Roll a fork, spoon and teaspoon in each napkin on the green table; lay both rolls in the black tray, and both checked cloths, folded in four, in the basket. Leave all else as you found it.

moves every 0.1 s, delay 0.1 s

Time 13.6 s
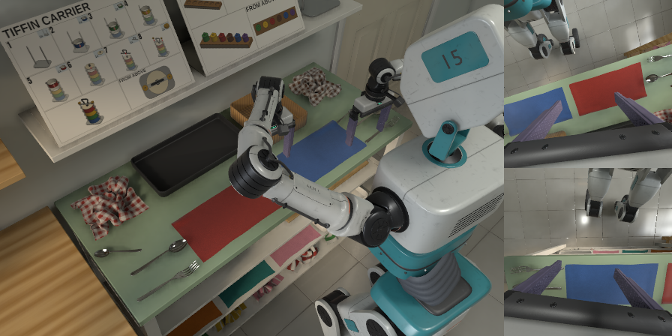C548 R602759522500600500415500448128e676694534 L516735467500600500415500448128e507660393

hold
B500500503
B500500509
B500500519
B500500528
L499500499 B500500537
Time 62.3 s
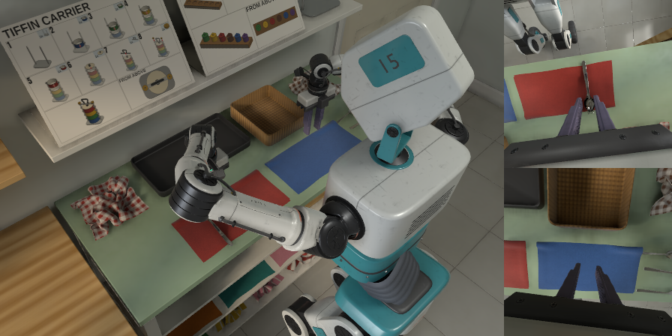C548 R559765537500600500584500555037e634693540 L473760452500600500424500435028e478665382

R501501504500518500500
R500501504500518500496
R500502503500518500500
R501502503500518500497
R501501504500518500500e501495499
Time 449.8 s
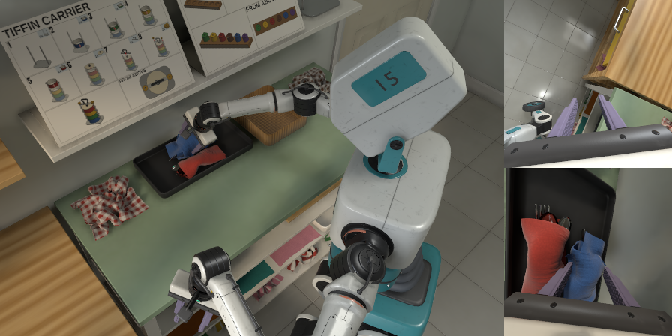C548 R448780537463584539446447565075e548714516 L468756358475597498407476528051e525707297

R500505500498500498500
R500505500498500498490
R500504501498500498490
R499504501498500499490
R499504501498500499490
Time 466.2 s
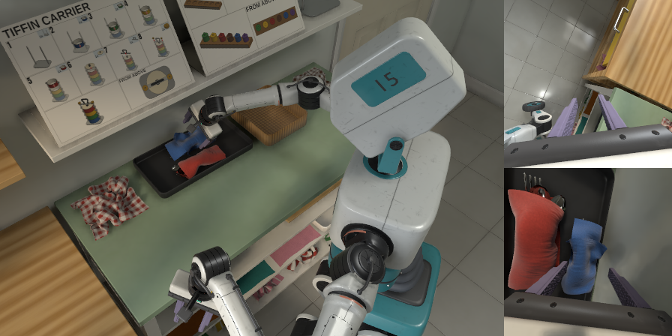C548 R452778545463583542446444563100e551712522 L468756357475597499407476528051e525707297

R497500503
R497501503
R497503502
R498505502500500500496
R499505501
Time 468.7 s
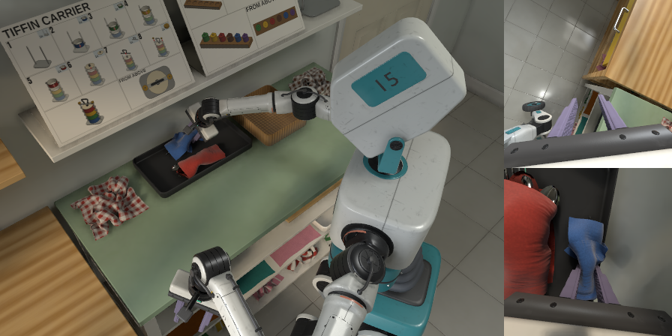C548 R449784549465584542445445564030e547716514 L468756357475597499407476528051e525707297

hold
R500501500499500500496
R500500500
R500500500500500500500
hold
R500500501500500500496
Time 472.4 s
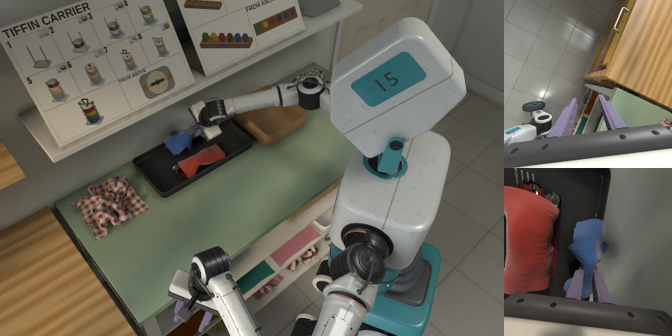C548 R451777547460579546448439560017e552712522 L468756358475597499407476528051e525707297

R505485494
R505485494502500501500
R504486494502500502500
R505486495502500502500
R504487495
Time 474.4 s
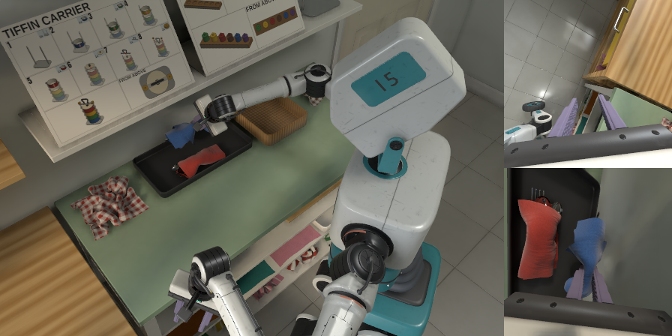C548 R455765542457575550451433556016e556705528 L468756358475597498407476528051e525707297

hold
hold
hold
hold
hold
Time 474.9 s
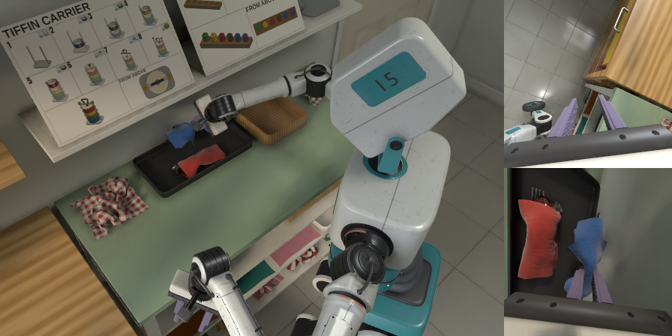C548 R455765542457575550451434556016e556705528 L468756358475597498407476528051e525707297

hold
hold
hold
hold
hold
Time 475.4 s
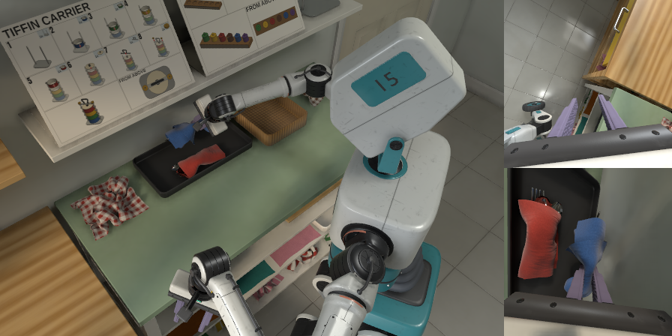C548 R455765542457575550451434556016e556705528 L468756358475597498407476528051e525707297

hold
hold
hold
hold
hold
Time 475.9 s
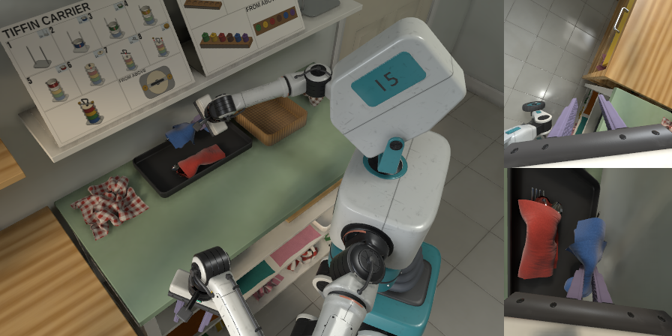C548 R455765542457575550451434556016e556705528 L468756358475597498407476528051e525707297

hold
hold
hold
hold
hold
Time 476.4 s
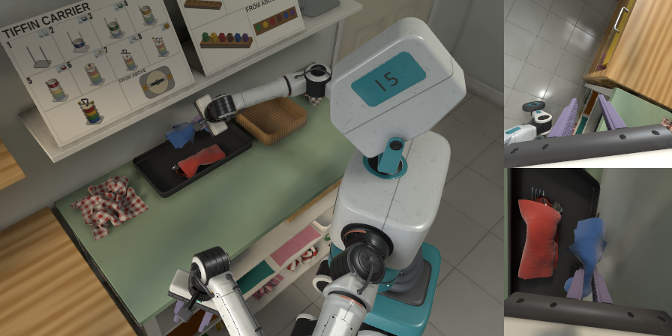C548 R455765542457575550451433556016e556705528 L468756358475597498407476528051e525707297

hold
hold
hold
hold
hold
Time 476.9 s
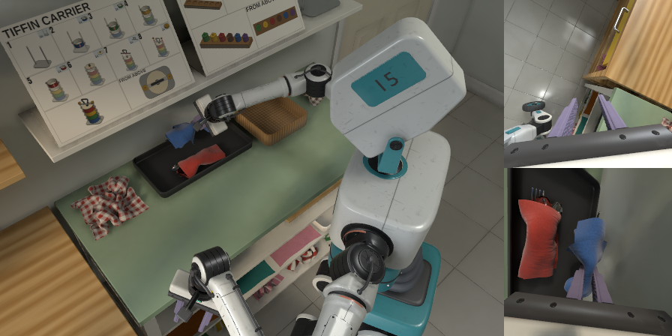C548 R455765542457575550451434556016e556705528 L468756358475597498407476528051e525707297

hold
hold
hold
hold
hold
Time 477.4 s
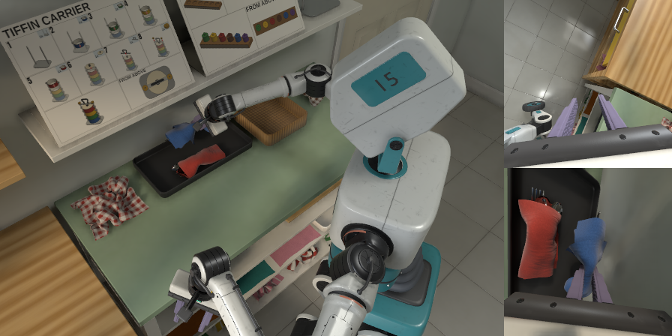C548 R455765542457575550451434556016e556705528 L468756358475597498407476528051e525707297

hold
hold
hold
hold
hold
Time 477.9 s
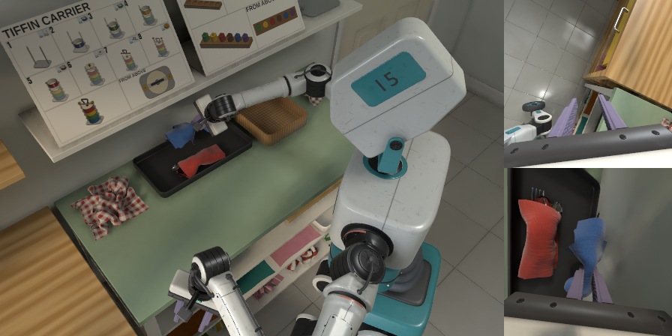C548 R455765542457575550451434556016e556705528 L468756358475597498407476528051e525707297

hold
hold
hold
hold
hold
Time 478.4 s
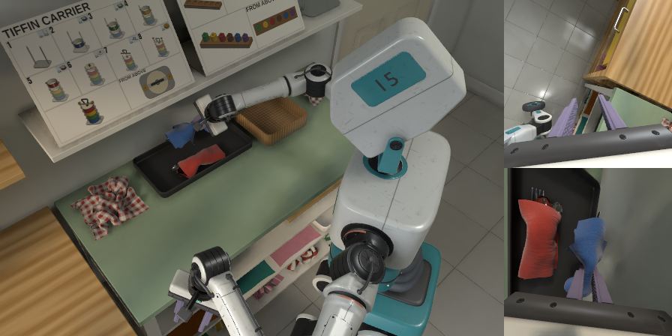C548 R455765542457575550451434556016e556705528 L468756358475597498407476528051e525707297

hold
hold
hold
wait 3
R499498501502500502500
R497497502504500504500
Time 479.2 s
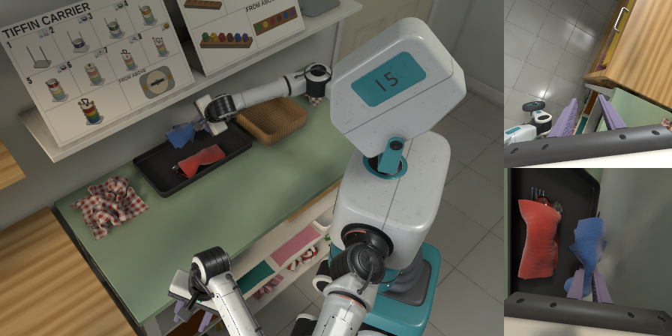C548 R455765542456574551451433556016e556705528 L468756358475597498407476528051e525707297

R495495504507500506500
R494492507510500508500
R493491507511500510500
R492491507512500511500
R492492506513500511500
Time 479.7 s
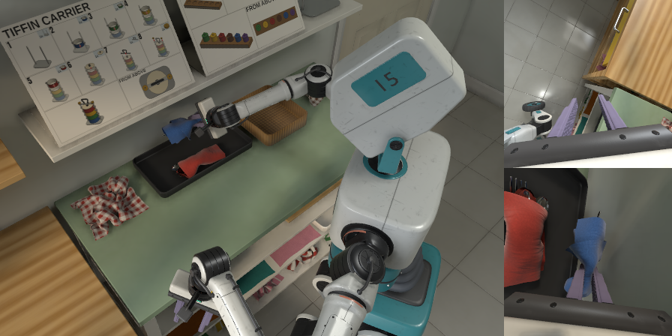C548 R452761545447558561462419544016e557705528 L468756358475597498407476528051e525707297

R493494506512500510500
R494495505512500510500e496501495
R496496506512500511500e493500493
R496496505512500511500e492501491
R496498504511500509500e491500489
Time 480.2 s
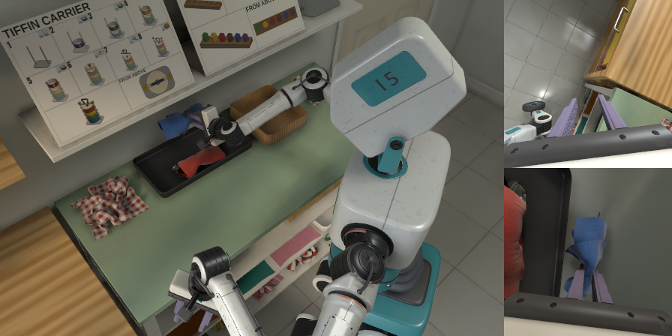C548 R449759548438531572480405524016e555707526 L468756357475597498407476528051e525707297

R497498503508500507500e491498489
R498498502505500505500e492496491
R500498501
hold
hold
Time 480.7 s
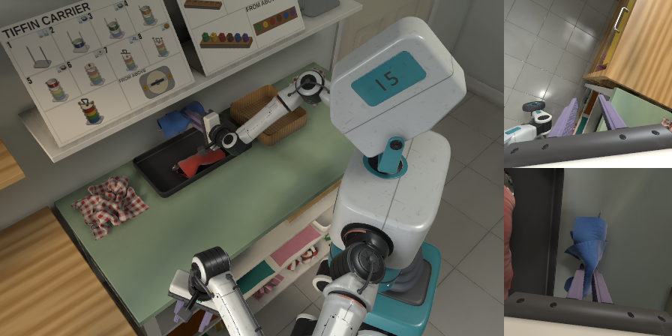C548 R448758550435518574489402514016e551707522 L468756357475597498407476528051e525707297

hold
hold
hold
hold
hold
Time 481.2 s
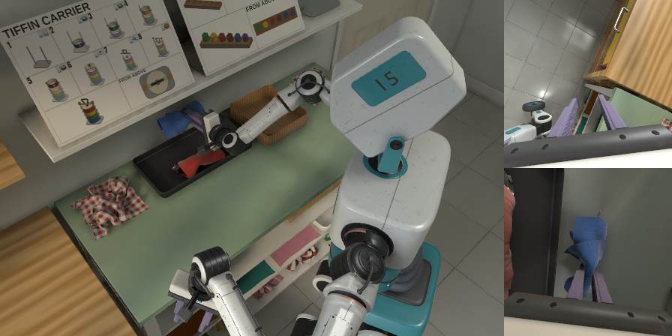C548 R448758550436518574489402514015e551706522 L468756358475597498407476528051e525707297

hold
hold
hold
hold
hold
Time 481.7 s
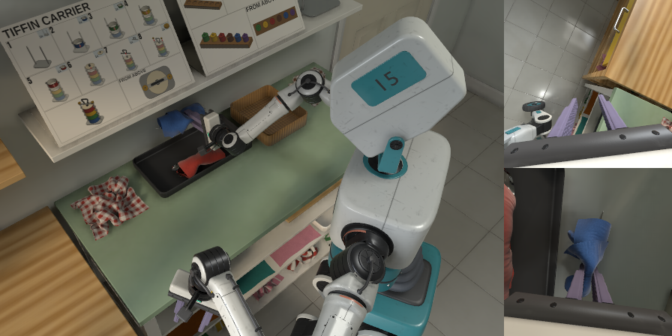C548 R448758550435518574489402514016e551706522 L468756358475597498407476528051e525707297

R500500501501501500500
hold
R500499500500500500505
hold
R500499500
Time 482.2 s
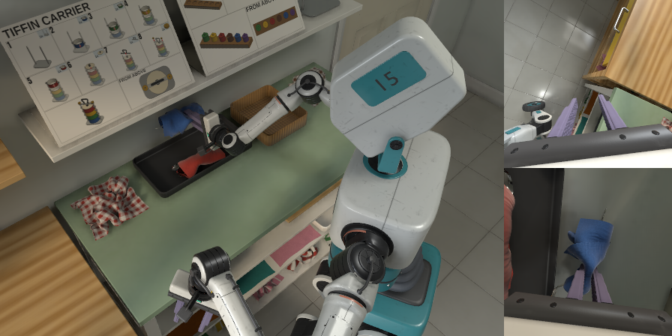C548 R448758550436518575489402514015e551707521 L468756358475597498407476528051e525707297

R500500499500500500505
R500500499501500501505
hold
R500500500500500500505
hold
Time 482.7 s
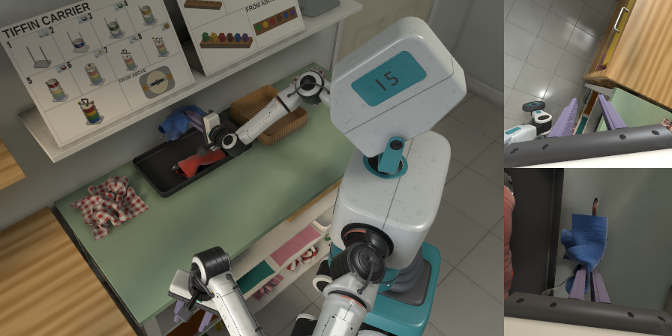C548 R448758550436517575489401513008e551707521 L468756358475597498407476528051e525707297

R500499501500500500505
R500500500
R500500500500500500505
hold
hold
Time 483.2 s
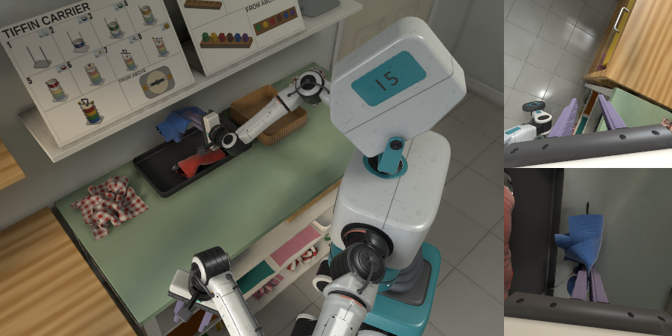C548 R447758550436518575489402514006e551707521 L468756358475597498407476528051e525707297

hold
hold
hold
hold
R500500500
R500503501498500498500
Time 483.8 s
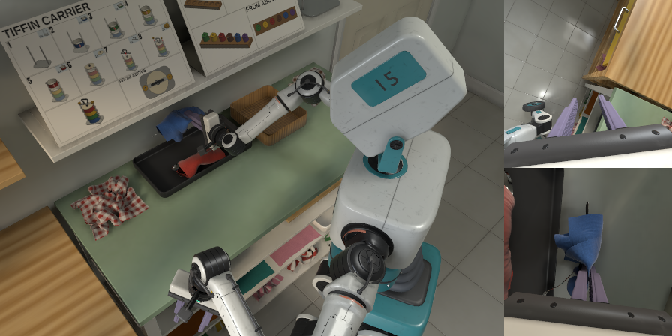C548 R447758550436518575489402514006e551707522 L468756358475597498407476528051e525707297

R499506501496500496500
R498510502493500494500
R497515503491500492500
R497516504490500491500
R498516503489500491500
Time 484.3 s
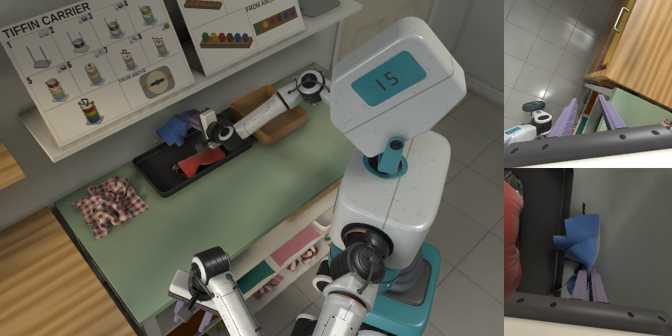C548 R446763551439533572478406525006e551706522 L468756358475597499407476528051e525707297

R499515501490500492500
R499514501492500493500
R499514501494500494500
R500513501494500495500
R501512500495500496500
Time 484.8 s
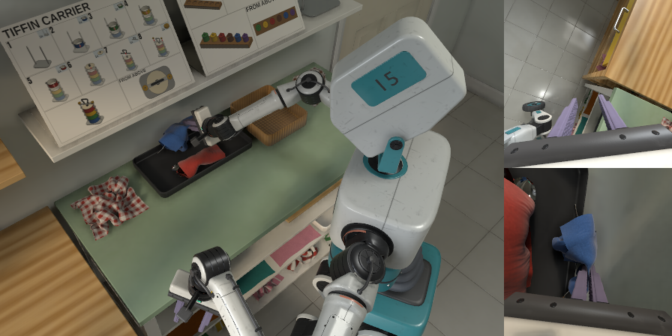C548 R445771552444552565466415539005e551707521 L468756357475597499407476528051e525707297

R501511499495500496500
R503510497496500496500
R505510495496500496500
R505511494496500497500
R505510494496500497500
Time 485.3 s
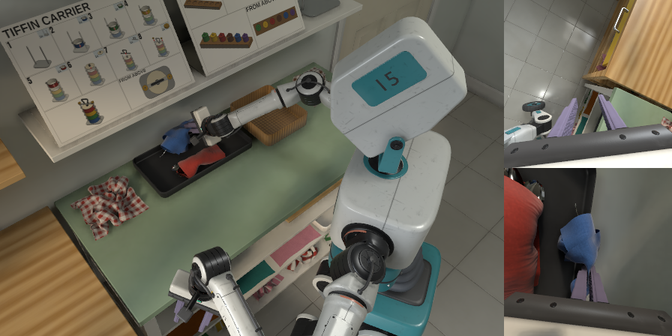C548 R447775551447559561462419545006e551708521 L468756357475597499407476528051e525707297

R506511494495500496500
R506512494495500496500
R505511494496500496500
R505508495496500496500
R505507495496500496500
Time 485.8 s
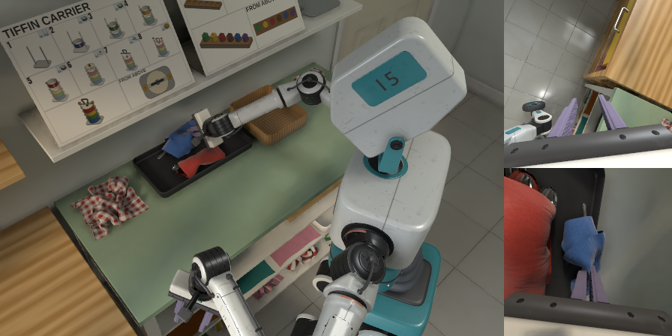C548 R449778548450565557458424549006e552708522 L468756357475597499407476528051e525707297

R505507495496500497500
R505506495496500497500
R505506495497500497500
R504506495497500497500
R504506495497500497500
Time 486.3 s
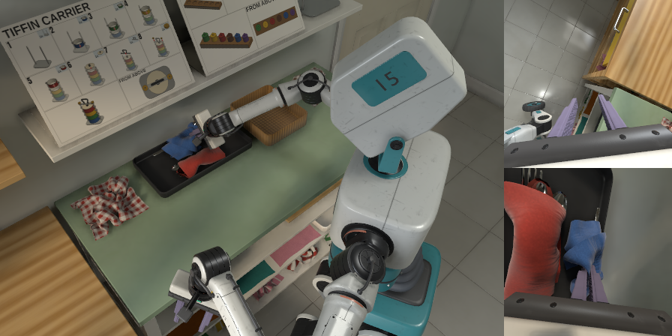C548 R451781545453571553454429554006e552707523 L468756357475597499407476528051e525707297

R504506496497500497500
R504506497497500497500
R503505498497501497500
R502504498498500498505
R502504497499500499500
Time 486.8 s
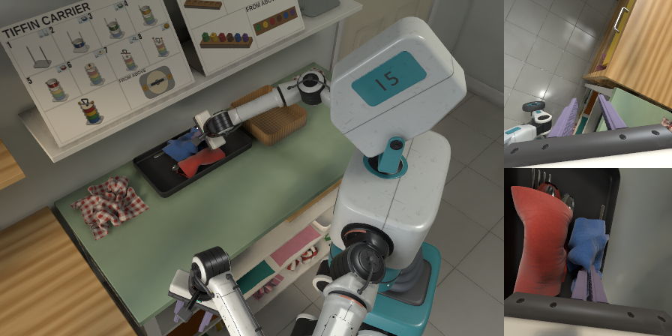C548 R453783543457576550451435557005e552708523 L468756357475597499407476528051e525707297

R502503498499500499500
hold
R501502499499500499500
hold
R500502500
hold
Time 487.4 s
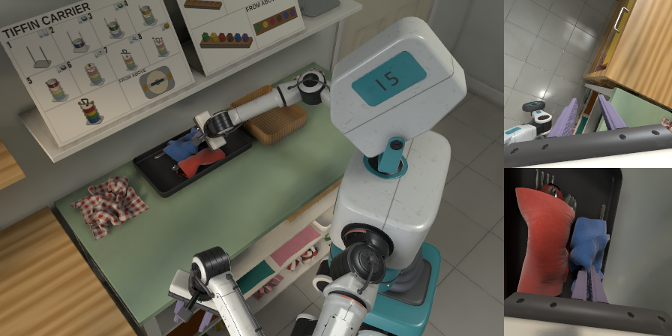C548 R453783543458576549450435558005e552708523 L468756357475597499407476528051e525707297

hold
R500502500499500500510
hold
R499501501
R498500502500500499518
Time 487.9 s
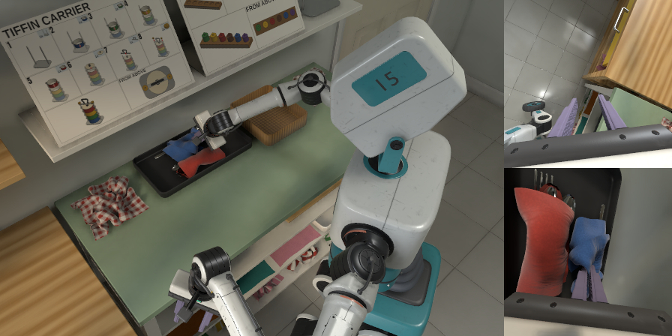C548 R453783543457576549450435558005e552708523 L468756357475597499407476528051e525707297

R498499502
R498497502500500500508
R498495502
R499495501500500500506
R501493499
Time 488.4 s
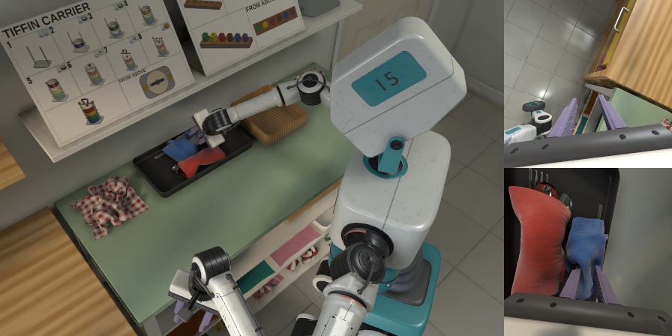C548 R452782544458577549450436558036e552708522 L468756357475597498407476528051e525707297

R503491497500500500505
R504489496
R504489495500500500509
R504489495
R504487496500500500517
